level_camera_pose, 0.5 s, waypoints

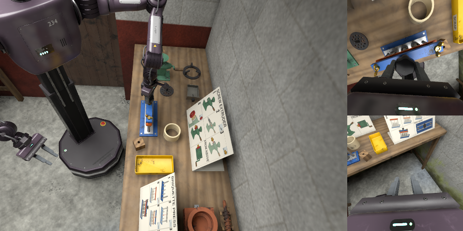R -434 946 344, 66 71 -25, -35 0 -94, 31. L -25 949 724, 0 100 0, -38 0 -93, 51. Base. Camera 1162, 10 83 54, 99 -12 0
R391736336566571475465500406031 L494737431500600500462500407051 B500500500

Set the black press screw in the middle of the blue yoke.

R391737336566571475465500406031 L494738431500600500401500488042 B500501500
